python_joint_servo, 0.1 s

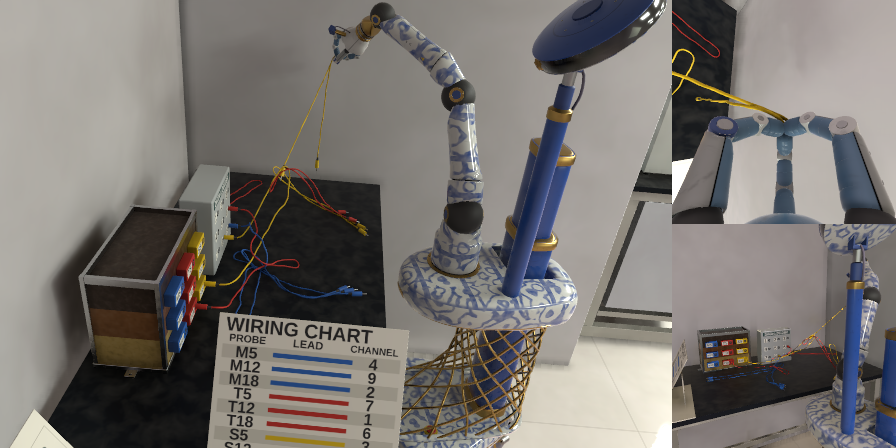R joints 94 23 66 52 142 -69 -107, 377 -500 489, 38 -65 -66, -52 -74 43, 0, tips 0 -8 133, 8 4 133, -6 5 132. Torso joints 468. Base. Camera 710 1411 990, -17 -85 -50, -99 15 7
arm.servo_j([1.647, 0.399, 1.151, 0.910, 2.479, -1.213, -1.866])
arm.gripper.move(0.000)
arm.move_thumb(0.000, -0.008, 0.133)
arm.move_index(0.008, 0.004, 0.133)
arm.move_middle(-0.006, 0.005, 0.132)
torso.move(0.468)
base.move(0.000, 0.000, 0.000)

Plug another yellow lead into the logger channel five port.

arm.servo_j([1.647, 0.398, 1.151, 0.901, 2.479, -1.214, -1.862])
arm.move_thumb(0.000, -0.001, 0.128)
arm.move_index(-0.002, -0.001, 0.125)
arm.move_middle(0.001, 0.000, 0.126)
